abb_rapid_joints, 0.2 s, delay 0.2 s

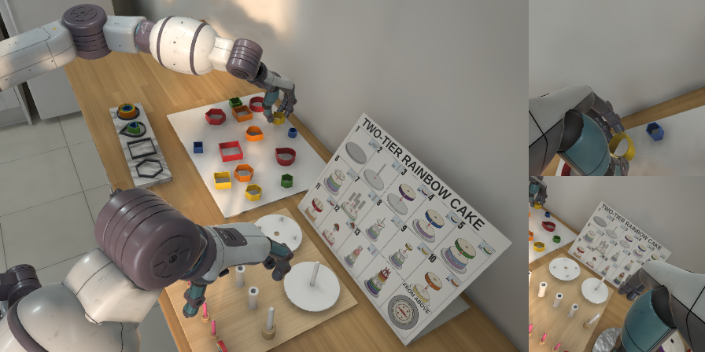R joints 131 100 -58 114 -85 87 -165, 518 -584 1127, 0 0 -100, 100 0 0, 119, tips 21 -14 152, 30 130 154, 6 130 155. L joints 133 15 -95 66 62 -72 67, 997 -22 917, 3 0 -100, -98 -17 -3, 33, tips 21 -32 152, 34 -88 155, 9 -82 153. Torso joints 280. Base. Camera 339 -887 1711, 42 58 -70, 84 -54 6
T_ROB_R: MoveAbsJ [130.5,100.1,-58.3,114.1,-85.3,87.3,-164.6], vmax, fine, tool0;
T_ROB_R: g_MoveTo 119.0;
T_ROB_R: Set_thumb [21.3,-13.6,151.9];
T_ROB_R: Set_index [29.9,129.6,153.6];
T_ROB_R: Set_middle [5.8,130.3,154.5];
T_ROB_L: MoveAbsJ [132.7,14.8,-95.3,66.1,62.4,-71.6,66.9], vmax, fine, tool0;
T_ROB_L: g_MoveTo 33.0;
T_ROB_L: Set_thumb [20.8,-31.9,152.5];
T_ROB_L: Set_index [34.3,-88.2,154.9];
T_ROB_L: Set_middle [8.8,-82.4,153.2];
Set_torso [279.9];
Set_base [0.0,0.0,0.0];

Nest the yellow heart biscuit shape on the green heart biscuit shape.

T_ROB_R: MoveAbsJ [130.5,100.1,-58.3,114.1,-85.3,87.3,-164.5], vmax, fine, tool0;
T_ROB_R: Set_thumb [21.2,-13.5,151.9];
T_ROB_R: Set_index [30.0,129.5,153.6];
T_ROB_L: MoveAbsJ [136.3,18.6,-96.0,76.7,61.9,-82.5,81.3], vmax, fine, tool0;
T_ROB_L: g_MoveTo 18.0;
T_ROB_L: Set_thumb [22.7,-40.5,151.5];
T_ROB_L: Set_index [32.6,-79.5,153.7];
T_ROB_L: Set_middle [8.8,-80.9,153.0];
Set_base [-0.1,0.0,0.0];
